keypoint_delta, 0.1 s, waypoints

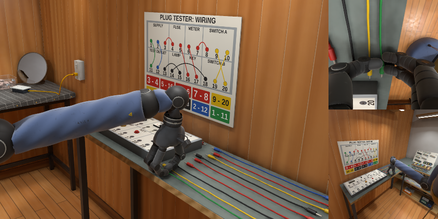R 7 539 1025, -13 99 7, -77 -5 -63, 0, tips 0 -13 158, 15 6 159, -15 12 160. Base. Camera 546, 0 30 95, 100 -1 0

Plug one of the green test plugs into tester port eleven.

R500472500503501503496500497t500502499i500498499m500498499 B500500500
